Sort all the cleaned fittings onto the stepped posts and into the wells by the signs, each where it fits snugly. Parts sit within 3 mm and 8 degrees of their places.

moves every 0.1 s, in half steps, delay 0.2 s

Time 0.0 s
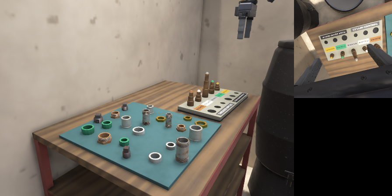C519 R601511481500600500441500419110e645431412

hold
B501504500
B502514500
B503528500
B505542500
B507552500
B508558501
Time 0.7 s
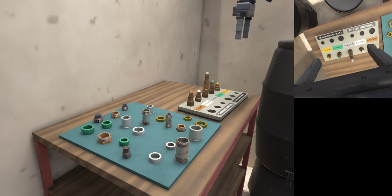C519 R596511475500600500441500419110e641431408

B508560501
B507557500
B506552500
B506544500
B505533500
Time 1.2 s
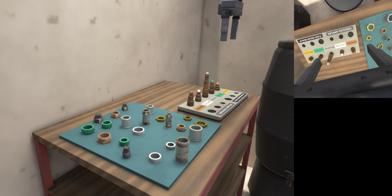C519 R573511451500600500441500419110e620431385

R503500503 B502519500
hold
hold
hold
hold
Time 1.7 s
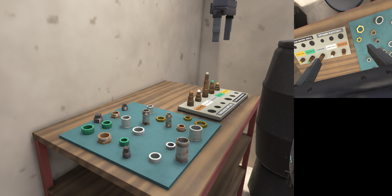C519 R565511442500600500441500419110e609431374

hold
hold
hold
R493508485497512499460
R484518465496526495460
R474528446493542492460
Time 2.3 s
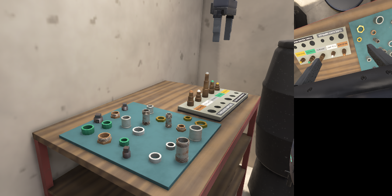C519 R565511443500600500441500419110e609431374

R467536431489554491460
R461542420487562492460
R458542417485564492463
R455542416483566493500
R455544416482566496500
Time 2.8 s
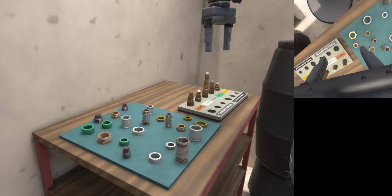C519 R557520427505599491413500450074e606431373

R455544416483566499500
R453542416484566501500
R452542417482566504500
R450544418481568506500
R450542420484568508500
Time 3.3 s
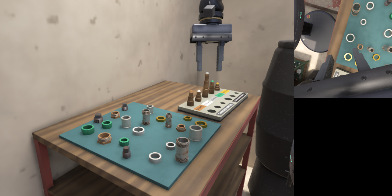C519 R545532404498597474400501510046e601432373

R449542422484566509500
R450546424487564513500
R452552430487562513500
R459556440489554512500
R465560452493544511500
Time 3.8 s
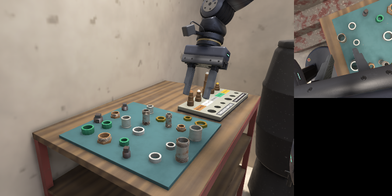C519 R530544382472591469425500567046e599432370

R480552473498528507500
R495540491499514504500
R500520500
hold
hold
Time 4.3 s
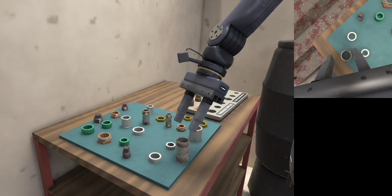C519 R523559371456587476452500588046e588435369

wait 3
R500498500
hold
hold
R503498501
hold
R503504501
R501512502
R499516504
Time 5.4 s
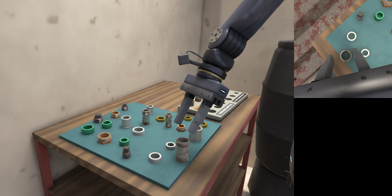C519 R523559371456587476452500588046e588435370

R499516504
R501512504
R503506501
hold
hold
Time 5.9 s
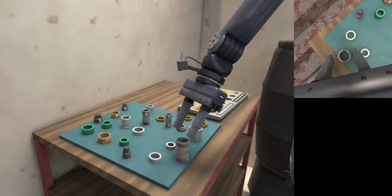C519 R522563372456586476452500588046e584437371

R499508498
R499520496
R501532497
R504536501
R503530501
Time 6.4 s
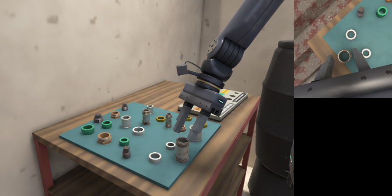C519 R522566371456586476452500588046e582438372

R503522501498500501500
hold
R500502500500500500500
hold
hold
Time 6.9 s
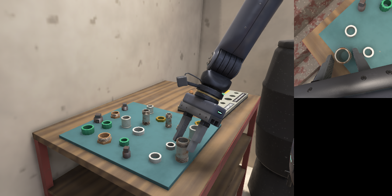C519 R522573371456586475452501588046e575442375

R503498501500500500460
R503498501500500500460
R503498501500500500460
hold
hold
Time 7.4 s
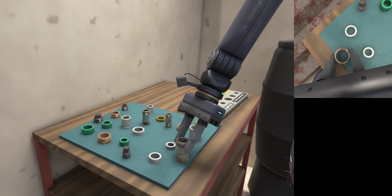C519 R522573371456586476452500588031e575442375

hold
R502496499
R503480501
R505462509500502500500
R516448529500508500500
R528440552500516500500
R541450573500522500500
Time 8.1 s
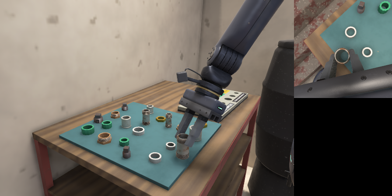C519 R523569372456587476453500588031e579440374

R547468586500526500500
R549482591500528500500
R548490589500528500500
R548496589500528500500
R550500593500530500500
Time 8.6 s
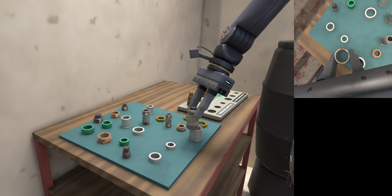C519 R533558391452586485472501596031e595434375

R550502595502530499500
R552504593502528499500
R552504593500528500500
R550504595500530500500
R549506591501528497500
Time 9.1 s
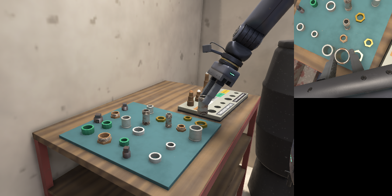C519 R547557416449586498498501600031e602434383

R548508589501528497500
R547516586500526500500
R542524577500524500500
R529530549502516499500
R514528523502508499500
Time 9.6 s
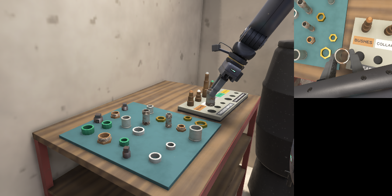C519 R562561443451587512527502596031e606438396

R504518507
hold
hold
hold
hold
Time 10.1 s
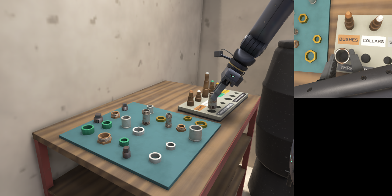C519 R564566448453587515532501595031e605441401

hold
hold
R501500497
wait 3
R500502500500502500500
R502506499
R501512497
R501516497
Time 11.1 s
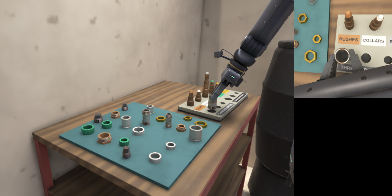C519 R564567448453587516533501594031e605441401

R500520500
R500520500
R502520499
R501524497
R499528498499500498500
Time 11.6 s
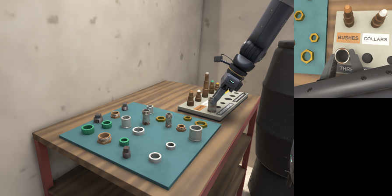C519 R564571448452586516533501594031e604443405

R499528498
R499526498
R499524498
R499514498
R499506498
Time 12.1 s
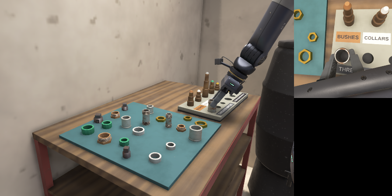C519 R564573448451586517533500594031e603445407

R499504498
hold
hold
R501504497499500498511
hold
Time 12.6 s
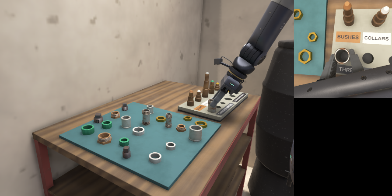C519 R564573448452586516533500594031e603445406

hold
hold
R500496500
R500480500
R497462499
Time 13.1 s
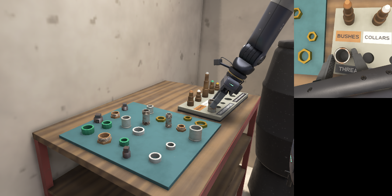C519 R564573448453587516533500594042e603445407

R483444493500498500500
R461434485500494500500
R436444477500490500500
R417462473500488500500
R408478469500488500500
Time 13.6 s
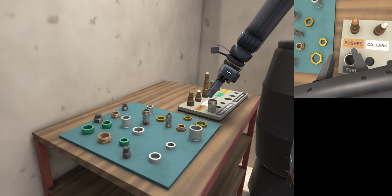C519 R558560446453587515530500595042e604439397

R407486467501488502500
R407492467499488503500
R407494467499488503500
R405496466500486500500
R405498466500486500500
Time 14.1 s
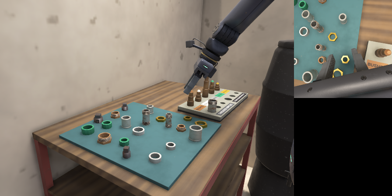C519 R533556437451587509519500598042e595438391

R405502466501486502500
R410508469499488503500
R417518471499490503500
R429530475501490502500
R457534485
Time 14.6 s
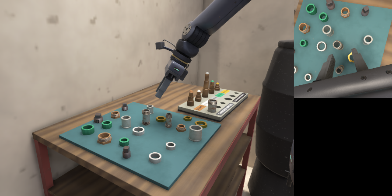C519 R507557428450587503507501600042e582444390

R483530493500498500500
R497516499
hold
hold
R502498499
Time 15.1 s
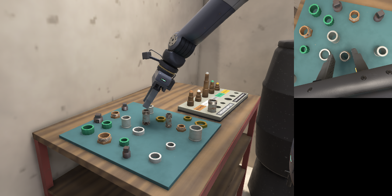C519 R498564426450587501503500600042e573450392

hold
R502506499
R503516497
R503526497
R502534499501498502500
R500534500
R502528499
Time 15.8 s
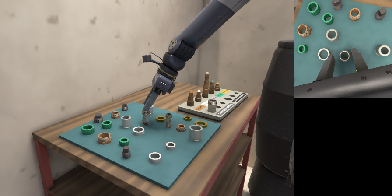C519 R498568425450587501503500600042e571452393

R502514499
hold
hold
hold
hold
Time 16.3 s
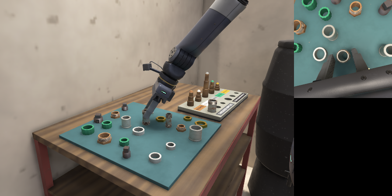C519 R498574425450586501502500600042e568455395

hold
hold
hold
R503498501500500500460
R503498501500500500460
R502498499500500500461
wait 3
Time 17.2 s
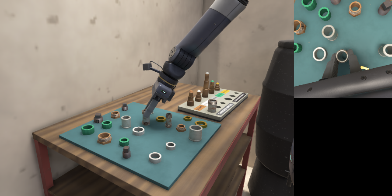C519 R498574425450586501502500600024e568455395

R507490502
R515474506500502500500
R534462514500506500500
R559456525500512500500
R579458535500516500500
R589464540500516500500
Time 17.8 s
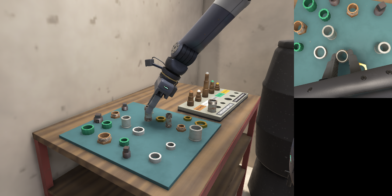C519 R502569427450586502504500600024e572451394

R592468543500516500500
R592470543500516500500
R592470541500518500500
R592470541500518500500
R592472541500516500500
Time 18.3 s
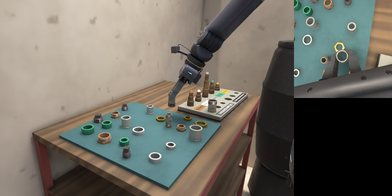C519 R525560437450586509519500598024e588442393

R594474543500516500500
R592480541499518498500
R592486543501518497500
R595498545502518499500
R592514541500516500500
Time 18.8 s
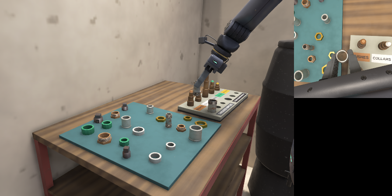C519 R550553449452586517535501594024e603437391

R580536537500514500500
R555558526500510500500
R535564516499508498500
R515552506
R504534501
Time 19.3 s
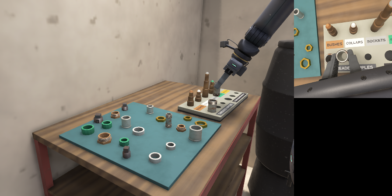C519 R572560459455586524547501588024e610439399

R502512499
hold
hold
hold
hold
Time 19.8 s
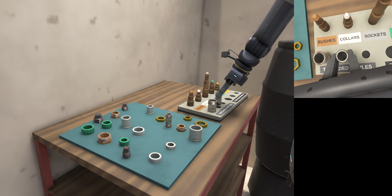C519 R574567460456587524549501587024e609443406

hold
R499500498
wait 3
R499500498
R499504498
R502512499
R502516499
R502518499
R499520498
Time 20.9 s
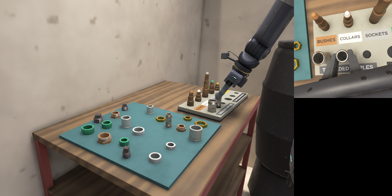C519 R574569460456587524549501587024e609444407

R499520498
R499522498
R500526500
R500526500
hold
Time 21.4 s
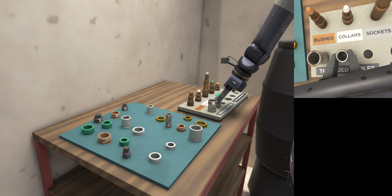C519 R574574460456586525549500587024e608446411

hold
R499514498
R499506498
R499504498499500496500
hold
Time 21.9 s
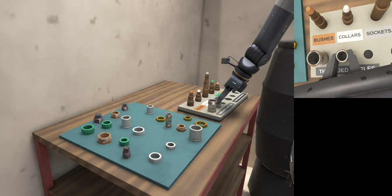C519 R574574460455586525549500587024e608447411

hold
R502504499499500498511
hold
hold
hold
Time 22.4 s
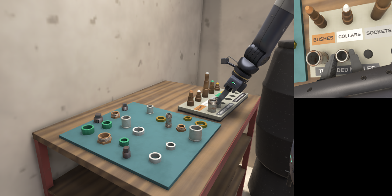C519 R574574460456586525549500587034e608447411

R499494498
R497478499
R494456494500498500500
R475436483500494500500
R455430466500488500500
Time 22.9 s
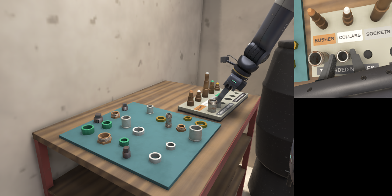C519 R573571460456587525549500587035e608446409

R433444450498482501500
R420464442498480501500
R412482438500478500500
R412494436501478502500
R411500435499478503500
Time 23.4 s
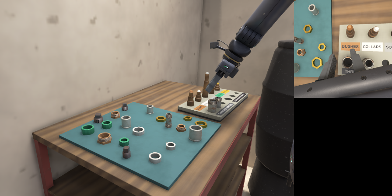C519 R557557448454587518536500593035e605438394

R411504435498478501500
R409506435500476500500
R412510436501476502500
R417518439499478503500
R425524445498480501500
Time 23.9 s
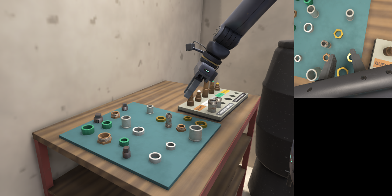C519 R530559429451587506513500599035e592439389

R452530463500488500500
R475532481501494502500
R492520494
hold
hold
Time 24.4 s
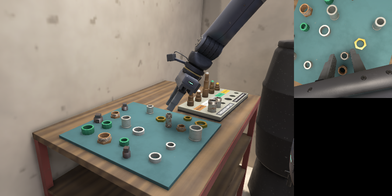C519 R518566420450587501503500600035e582443390

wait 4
R503498501
hold
hold
R502500499
R502502499
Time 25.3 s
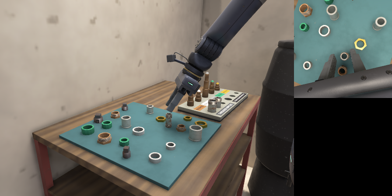C519 R518566420450586501503500600035e582444390

R502510499499500498500
R502520499
R500530500
R500534500
R500530500
R502520499
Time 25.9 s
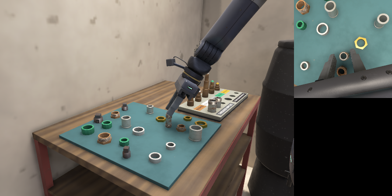C519 R518570420450587501503501600035e579446392

R502510499
hold
hold
hold
R502498499500500500465
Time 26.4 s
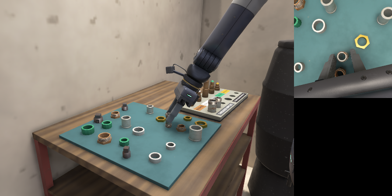C519 R518575420450587501503501600035e576449395

hold
hold
hold
hold
hold
R503490501
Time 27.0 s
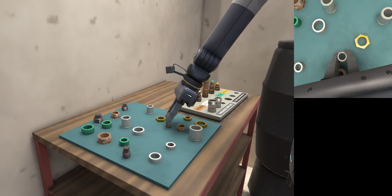C519 R518575420450587501503501600019e576449395

R506472504
R520456515501504502500
R542448532501508502500
R562450547500512500500
R573460556500516500500
R579470560500516500500
